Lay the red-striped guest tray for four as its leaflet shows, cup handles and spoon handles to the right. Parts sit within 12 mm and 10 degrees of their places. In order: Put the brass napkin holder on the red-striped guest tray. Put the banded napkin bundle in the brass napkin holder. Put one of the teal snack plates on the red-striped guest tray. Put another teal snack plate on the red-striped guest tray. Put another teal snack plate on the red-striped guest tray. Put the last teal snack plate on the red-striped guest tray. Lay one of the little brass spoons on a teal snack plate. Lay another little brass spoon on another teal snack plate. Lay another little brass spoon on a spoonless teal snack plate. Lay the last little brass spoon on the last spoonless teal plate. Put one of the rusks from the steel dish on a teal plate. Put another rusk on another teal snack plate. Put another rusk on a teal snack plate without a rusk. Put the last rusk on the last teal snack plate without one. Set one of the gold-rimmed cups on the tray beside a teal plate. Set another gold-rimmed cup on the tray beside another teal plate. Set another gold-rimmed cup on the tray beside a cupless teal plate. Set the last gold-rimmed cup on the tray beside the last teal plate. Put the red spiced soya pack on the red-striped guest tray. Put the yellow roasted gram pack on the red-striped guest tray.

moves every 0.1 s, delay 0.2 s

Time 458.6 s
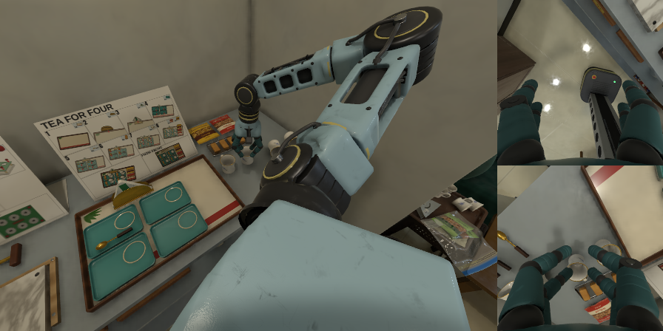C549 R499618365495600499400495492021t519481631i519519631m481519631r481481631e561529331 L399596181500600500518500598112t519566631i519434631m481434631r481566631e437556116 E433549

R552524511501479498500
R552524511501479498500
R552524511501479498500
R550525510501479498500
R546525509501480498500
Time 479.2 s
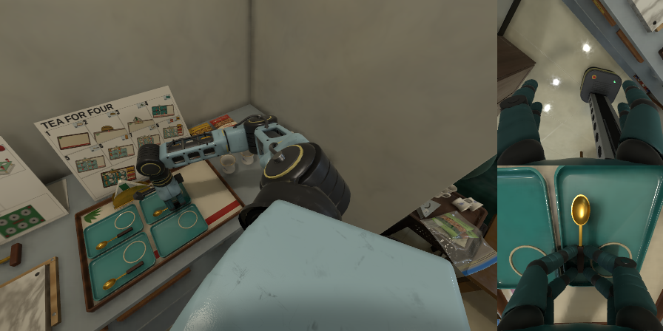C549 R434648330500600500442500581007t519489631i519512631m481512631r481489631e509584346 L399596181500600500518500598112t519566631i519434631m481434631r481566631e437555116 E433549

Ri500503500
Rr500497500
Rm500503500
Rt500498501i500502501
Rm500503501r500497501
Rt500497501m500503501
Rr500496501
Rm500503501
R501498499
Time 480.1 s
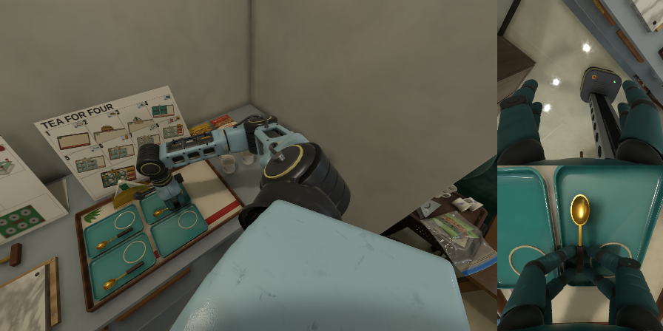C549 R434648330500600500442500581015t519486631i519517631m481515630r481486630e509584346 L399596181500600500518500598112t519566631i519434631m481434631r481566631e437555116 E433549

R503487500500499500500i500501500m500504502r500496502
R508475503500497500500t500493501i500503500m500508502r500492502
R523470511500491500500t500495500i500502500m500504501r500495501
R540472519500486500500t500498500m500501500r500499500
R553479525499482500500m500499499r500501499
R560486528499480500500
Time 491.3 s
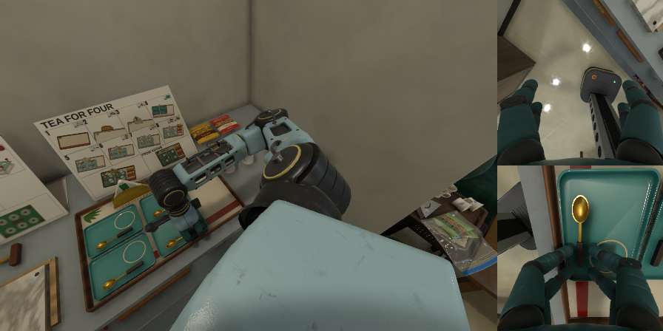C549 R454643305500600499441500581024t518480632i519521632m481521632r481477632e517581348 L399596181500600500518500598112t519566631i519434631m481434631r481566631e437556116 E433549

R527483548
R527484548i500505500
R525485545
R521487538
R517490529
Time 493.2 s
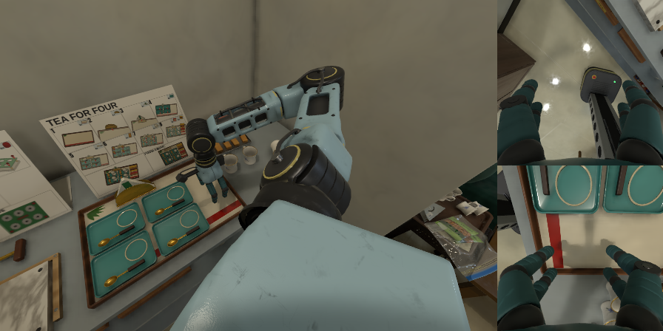C549 R469631334500600499441500581070t518457631i519543631m481543631r481457631e543555348 L399596181500600500518500598112t519566631i519434631m481434631r481566631e436556117 E433549

R502500500 B487483566
B488483566
B489484561
B490487552
B493490539
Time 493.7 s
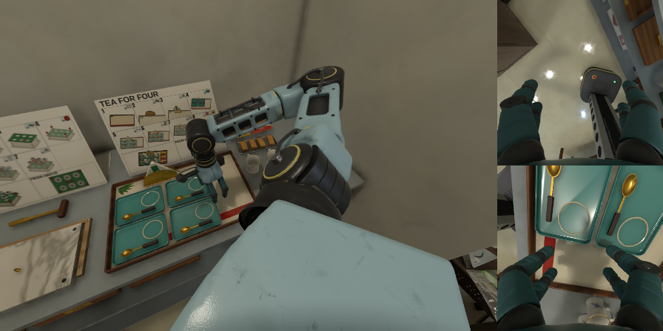C549 R469631334500600499441500581070t518457631i519543631m481543631r481457631e543556348 L399596181500600500518500598112t519566631i519434631m481434631r481566631e433556118 E433549

R501499499 B496494521
hold
hold
hold
hold
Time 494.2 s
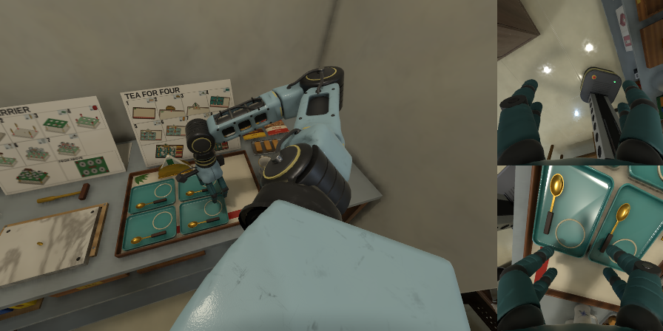C549 R469631334500600499441500581070t518457631i519543631m481543631r481457631e541556349 L399596181500600500518500598112t519566631i519434631m481434631r481566631e437556116 E433549

hold
R508496511500502500500
R514493524500504500500
R522492539500507500500
R528494549500509500500
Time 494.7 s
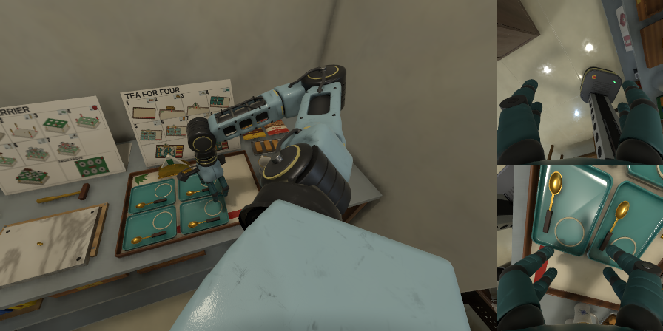C549 R470631336500600499442501581070t518457631i519543631m481543631r481457631e542555348 L399596181500600500518500598112t519566631i519434631m481434631r481566631e437556116 E433549

R531497555500510500500
R532498557501510500500
R533500558501510500500
R533501559501510500500
R533502559501510500500
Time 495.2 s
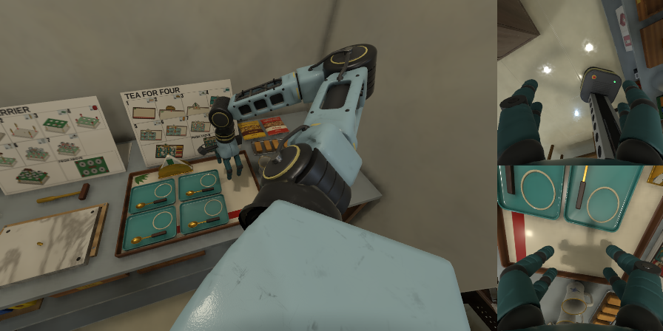C549 R482629358500600499453501589070t518457631i519543631m481543631r481457631e550544344 L399596181500600500518500598112t519566631i519434631m481434631r481566631e437556116 E433549

R533503558501510500500
R533505557501510500500
R532508557501510499500
R531513555501510499500
R528518550501510499500
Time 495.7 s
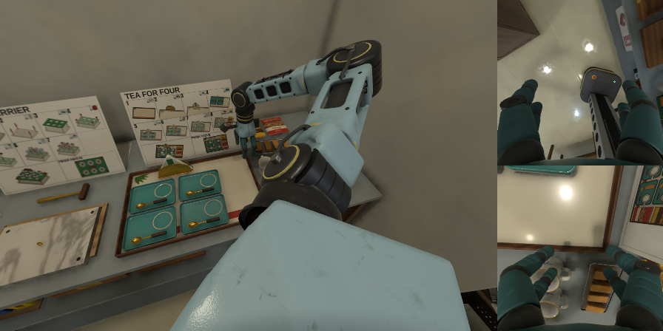C549 R496631385499600499468501595070t518457631i519543631m481543631r481457631e552543342 L399596181500600500518500598112t519566631i519434631m481434631r481566631e437556116 E433549

R522523538502508500500
R515524524502506500500
R508518511
hold
hold
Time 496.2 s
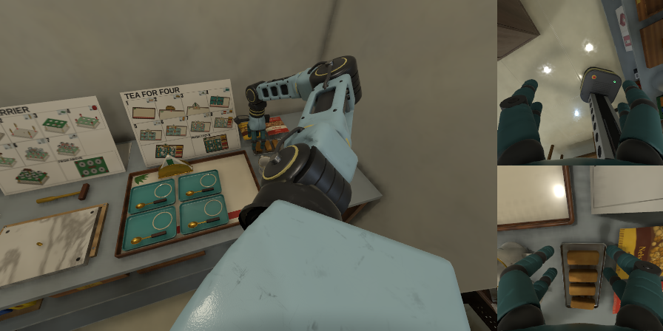C549 R507639403499600499480501598070t518457631i519543631m481543631r481457631e547550346 L399596181500600500518500598112t519566631i519434631m481434631r481566631e437556116 E433549

hold
hold
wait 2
R500499499
R499499499
hold
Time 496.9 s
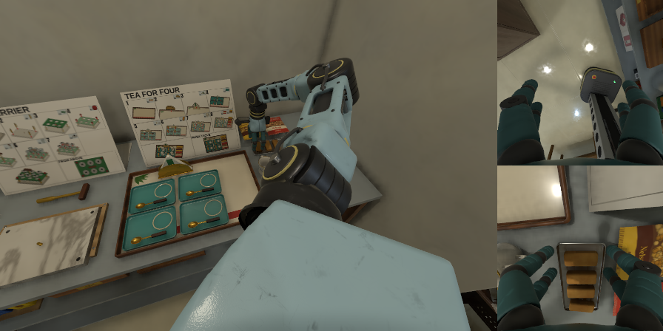C549 R507641403500600500480500598070t518457631i519543631m481543631r481457631e546552347 L399596181500600500518500598112t519566631i519434631m481434631r481566631e437556116 E433549

hold
hold
R508504501500501500500
R514509503
R515514503
R510516501
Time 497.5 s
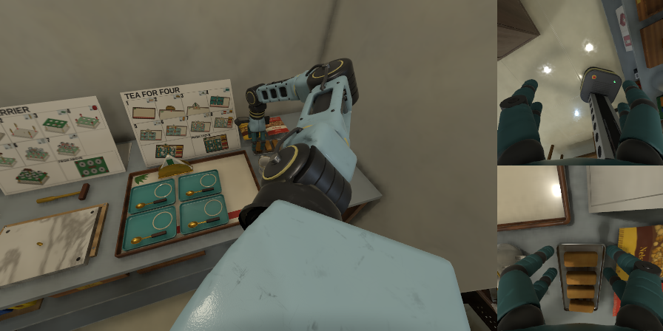C549 R507641404500600500481500598070t518457631i519543631m481543631r481457631e546552347 L399596181500600500518500598112t519566631i519434631m481434631r481566631e437556116 E433549

R506512500500501499500
hold
hold
Rt500505500i500495500m500495500r500505500
R500499499
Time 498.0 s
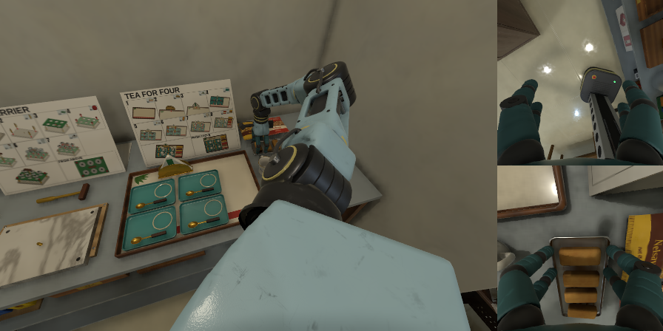C549 R511647405500600500482500598070t518457631i519543631m481543631r481457631e545554347 L399596181500600500518500598112t519566631i519434631m481434631r481566631e437556116 E433549

hold
Rt500504500i500495500m500494500r500505500
Rt500501500i500499500m500499500r500501500
R500501499
Rm500495500r500505500
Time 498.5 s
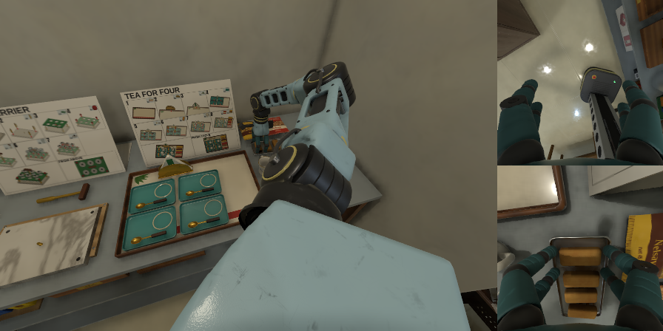C549 R511647405500600500482500598061t519462631i519539631m481538631r481462631e544554347 L399596181500600500518500598112t519566631i519434631m481434631r481566631e437556116 E433549

R501501499
R501501499
Rm500495500r500505500
Rt500503500i500495500m500496499r500504499
Rt500505500i500492500m500494499r500506499
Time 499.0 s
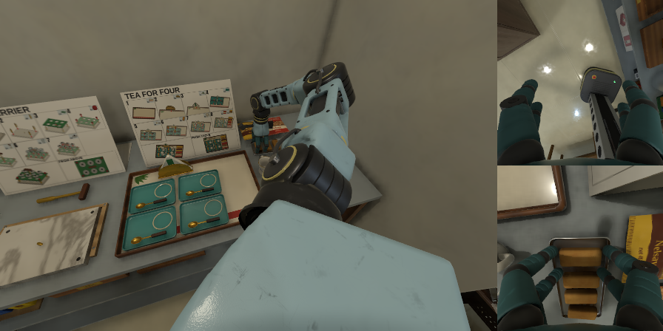C549 R511647405500600500482500598061t519462631i519539631m481533631r481467631e544554347 L399596181500600500518500598112t519566631i519434631m481434631r481566631e437556116 E433549

hold
Rt500506499i500490499m500495499r500505499
hold
Rt500506500i500490499m500497500r500503500
hold
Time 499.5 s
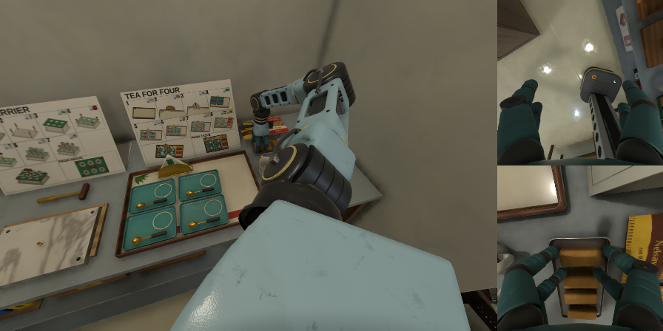C549 R511647405500600500482500598058t519464631i519538631m481526630r481474630e544554347 L399596181500600500518500598112t519566631i519434631m481434631r481566631e437556116 E433549

hold
R500490498
R498479495
R492468487500499500500
R485464477
R476467466500499500500e515482490
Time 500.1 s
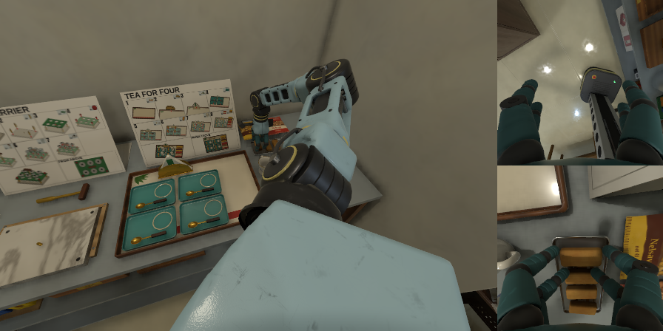C549 R510643404500600500482500598058t519464631i519538631m481524630r481476630e545552347 L399596181500600500518500598112t519566631i519434631m481434631r481566631e437556116 E433549

R468472459500499500500
R461479455499498500500
R458484454
R456488454499498500500
R454491455
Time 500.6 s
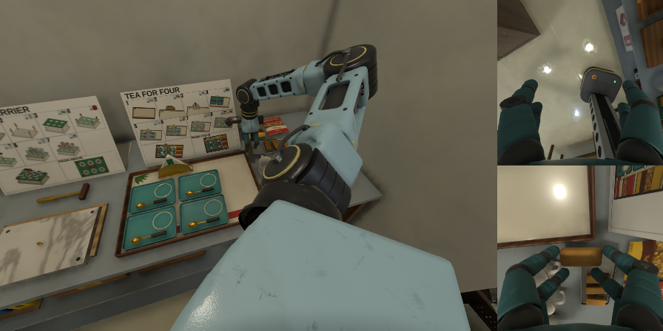C549 R498630388501600501480499598058t518464631i519538631m481523630r481476630e551544343 L399596181500600500518500598112t519566631i519434631m481434631r481566631e437556116 E433549

R452493456
R451494458499499501500
R449495460499498501500
R447497463
R446498465500498501500
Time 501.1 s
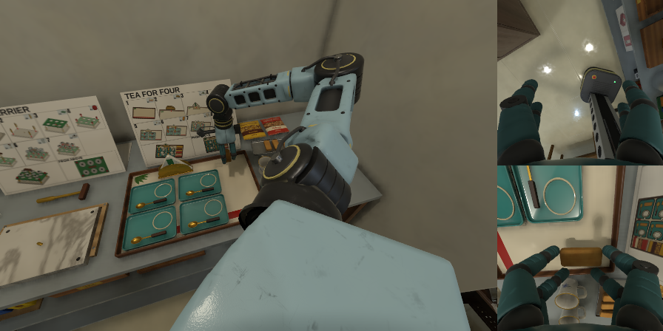C549 R476627369501600500478500598058t519464631i519538631m481523630r481476630e547548346 L399596181500600500518500598112t519566631i519434631m481434631r481566631e437556116 E433549

R445499467
R444500468500498500500
R443501469
R442502471500498501500e443533498
R441503473e442525494
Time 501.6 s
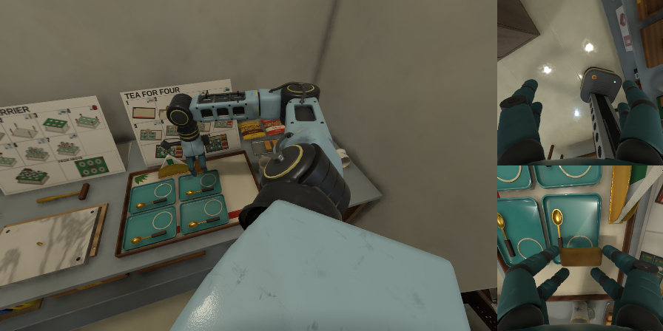C549 R452627354501600500475500597058t519464631i519538631m481523630r481476630e530565351 L399596181500600500518500598112t519566631i519434631m481434631r481566631e437556116 E433549

R441504476501498501500
R440506479
R440508482501498501500
R440511484
R442515487500498501500
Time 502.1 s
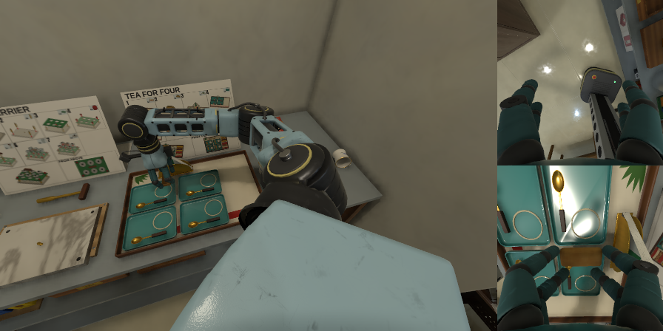C549 R425629343501600500473501596058t519464631i519538631m481523630r481476630e504577348 L399596181500600500518500598112t519566631i519434631m481434631r481566631e437556116 E433549

R446519489
R459523493
R473524497502499502500
R487517500
hold
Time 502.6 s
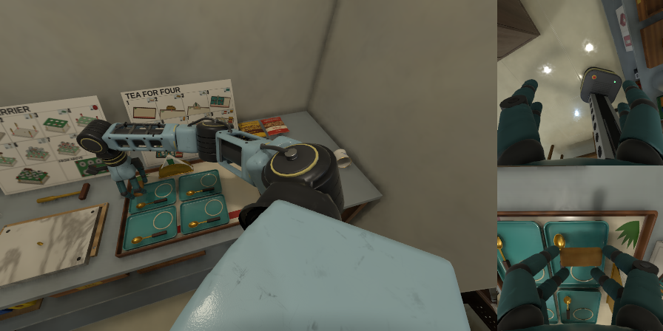C549 R402637338502600499471502596058t519464631i519538631m481523630r481476630e479580335 L399596181500600500518500598112t519566631i519434631m481434631r481566631e438555116 E433549

hold
hold
hold
hold
hold
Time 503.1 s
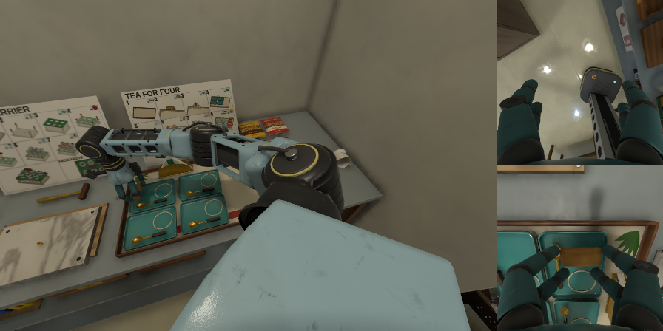C549 R399640338500600500471500596058t519464631i519538631m481523630r481476630e476581332 L399596181500600500518500598112t519566631i519434631m481434631r481566631e438555116 E433549

R502500501
hold
R502500501
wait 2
R502506500
R503511500
R503514499
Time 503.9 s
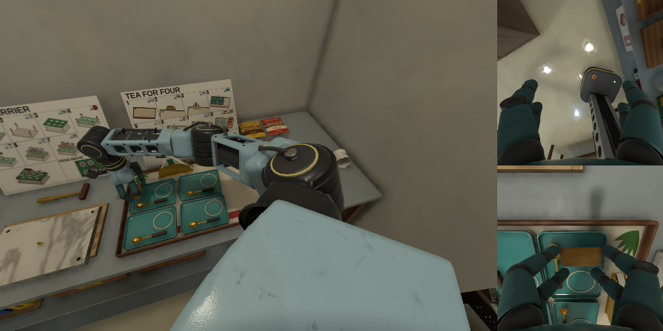C549 R400640338500600500471500596058t519464631i519538631m481523630r481476630e476581332 L399596181500600500518500598112t519566631i519434631m481434631r481566631e438555116 E433549

R502511500
R501507500
Rt500504500i500492500
Rt500501500i500497500
Rt500499500i500501500m500501500r500499500
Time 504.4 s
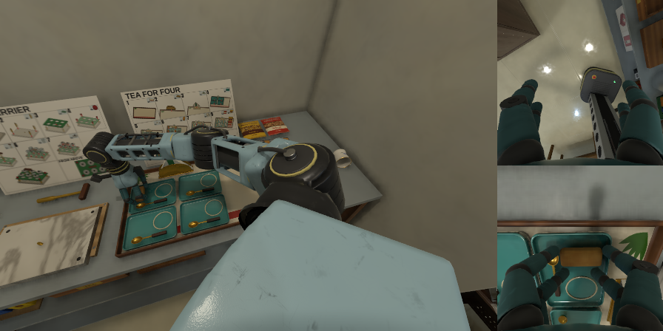C549 R400645338500600500471500596058t519464631i519538631m481523630r481476630e476583331 L399596181500600500518500598112t519566631i519434631m481434631r481566631e438555116 E433549

R501499500499500500500t500497500i500503500m500504500r500496500
Rt500495500i500505500m500506500r500494500
Rt500492500i500508500m500516501r500485501
Rt500496500i500504500m500515501r500486501
Rt500499500i500499500
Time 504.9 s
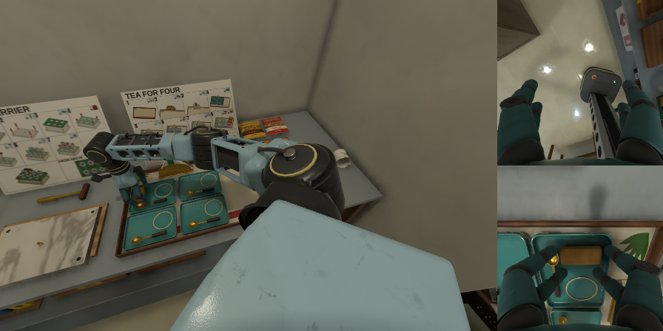C549 R400645338500600500471500596065t518460631i519542631m481528630r481472630e476583331 L399596181500600500518500598112t519566631i519434631m481434631r481566631e438555116 E433549

Rt500502500
Ri500497500
hold
Rr500499500
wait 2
R503486500
R507473500t500499500i500501500m500502500r500498500
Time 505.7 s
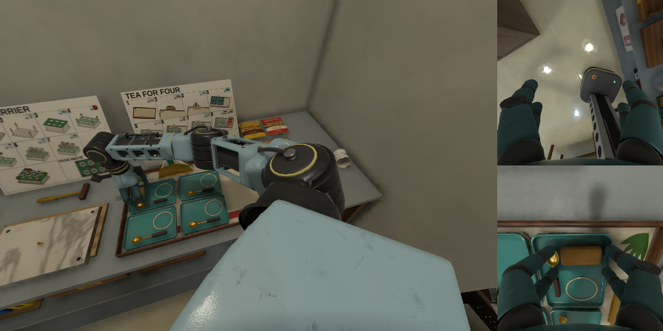C549 R400645338500600500471500596068t518458631i519542631m481541631r481459631e476583331 L399596181500600500518500598112t519566631i519434631m481434631r481566631e438555116 E433549

R520463502
R536462504500501500500e534491528
R550467508t500499500e547491532
R559475511500502500500
R563483514
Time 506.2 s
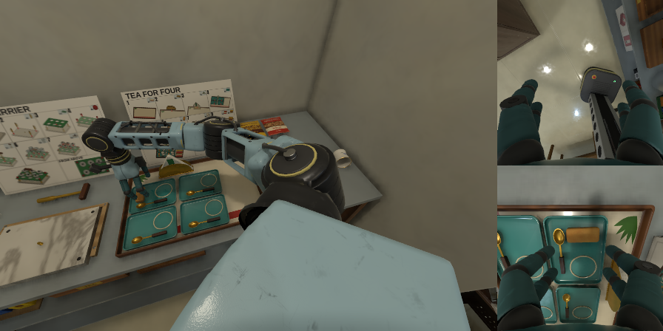C549 R408633339499600501471499596069t518458631i519543631m481542631r481458631e483581337 L399596181500600500518500598112t519566631i519434631m481434631r481566631e438555116 E433549

R564487517499502499500
R564490519
R564492521499502498500
R564494524
R563495526499502499500
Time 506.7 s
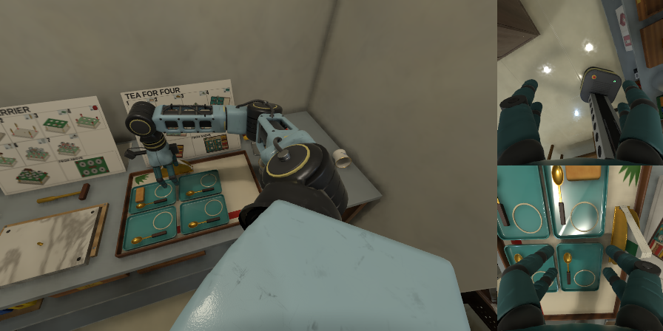C549 R435626346498600501473499596070t518457631i519543631m481543631r481457631e509576349 L399596181500600500518500598112t519566631i519434631m481434631r481566631e438555116 E433549

R561496528499502499500
R560497529
R559499531499502499500
R559500533
R557501535500502499500e534464484
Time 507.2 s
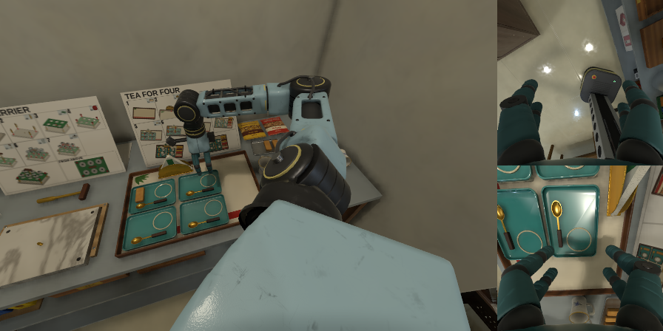C549 R461624358499600500476499597070t518457631i519543631m481543631r481457631e535561350 L399596181500600500518500598112t519566631i519434631m481434631r481566631e437556116 E433549

R556501537
R554502539500502500500
R553504540
R552506542500502499500
R550508543
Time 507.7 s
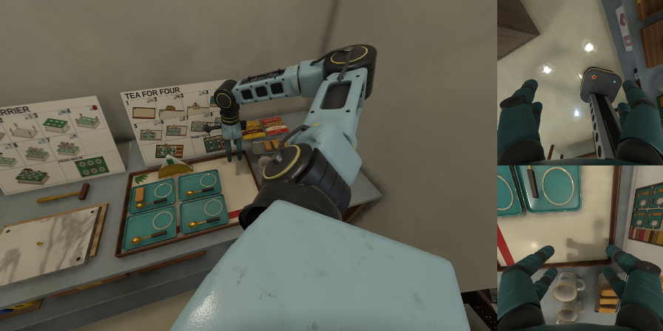C549 R486625375499600500478500598070t518457631i519543631m481543631r481457631e550544344 L399596181500600500518500598112t519566631i519434631m481434631r481566631e437556116 E433549

R548510544501502499500
R545514545
R541519545501502500500
R536523542
R527526532
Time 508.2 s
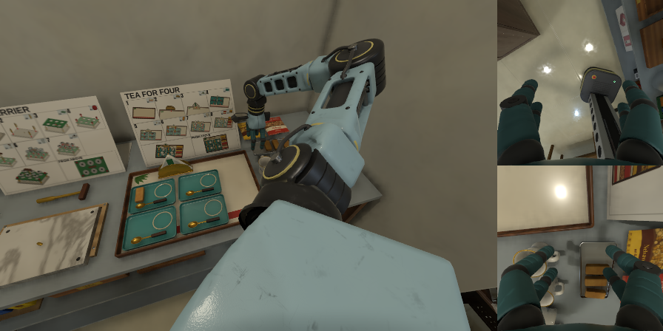C549 R507630395500600500480500598070t518457631i519543631m481543631r481457631e553542342 L399596181500600500518500598112t519566631i519434631m481434631r481566631e437556116 E433549

R517526521501501499500
R508519510
hold
hold
hold
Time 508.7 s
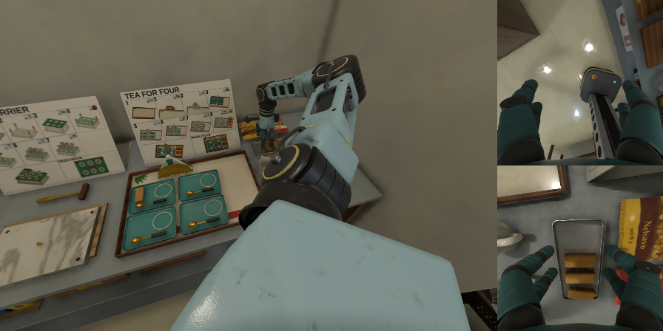C549 R516640406500600499482501598070t518457631i519543631m481543631r481457631e548550345 L399596181500600500518500598112t519566631i519434631m481434631r481566631e437556116 E433549

hold
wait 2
R500499498
R499499498
hold
hold
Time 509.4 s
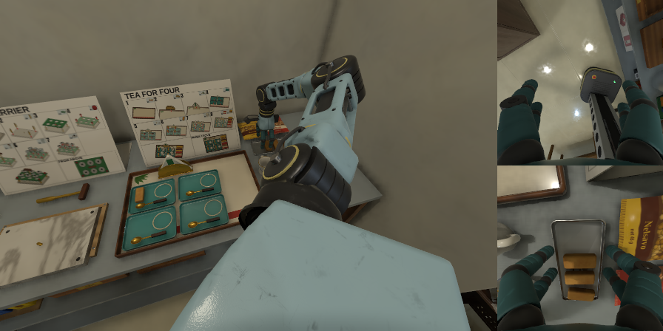C549 R516640406500600500482500598070t518457631i519543631m481543631r481457631e548550346 L399596181500600500518500598112t519566631i519434631m481434631r481566631e437556116 E433549

hold
R506505500
R511511501
R511516501
R508516500
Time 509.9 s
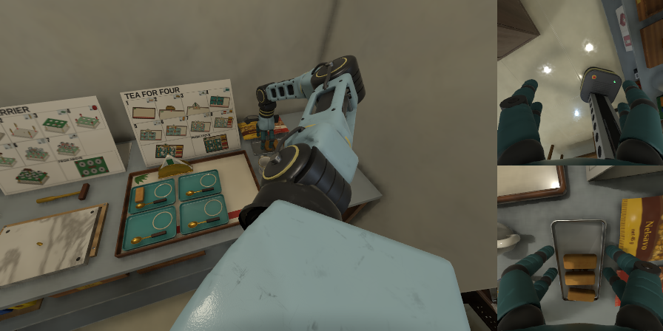C549 R517641406500600500482500598070t518457631i519543631m481543631r481457631e548550346 L399596181500600500518500598112t519566631i519434631m481434631r481566631e437556116 E433549

R504511499
hold
hold
Rt500505500i500495500m500495500r500505500
hold
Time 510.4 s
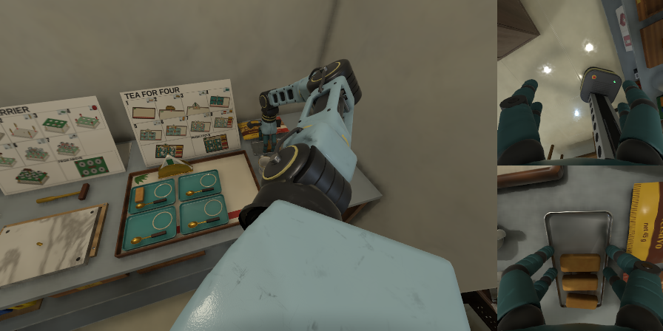C549 R519647406500600500482500598070t518457631i519543631m481543631r481457631e546552346 L399596181500600500518500598112t519566631i519434631m481434631r481566631e437556116 E433549

Rt500501500i500499500m500499500r500501500
Rt500504500i500493500m500493500r500507500
Rt500501500i500499500m500499500r500501500
R500500499t500504499i500494499m500494499r500506499
R500501499t500505500i500495500m500501500r500499500
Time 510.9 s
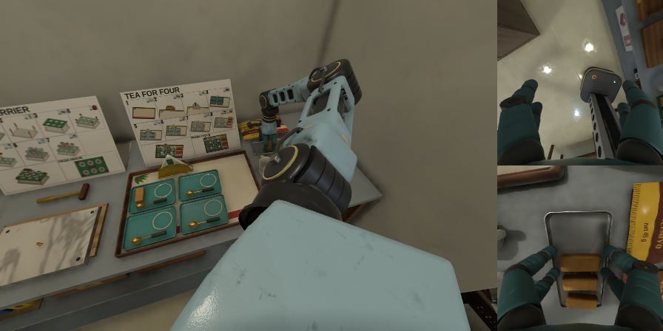C549 R519647406500600500482500598060t518462631i519538631m481538631r481462631e546552346 L399596181500600500518500598112t519566631i519434631m481434631r481566631e437556116 E433549

R501502499t500505500i500495500
Rt500505500i500495500
Rt500501500i500498500m500497500r500503500
Rt500503499i500494499m500491499r500509499
Rt500503499i500494499r500509499
Rt500505499i500493499m500489499r500510499
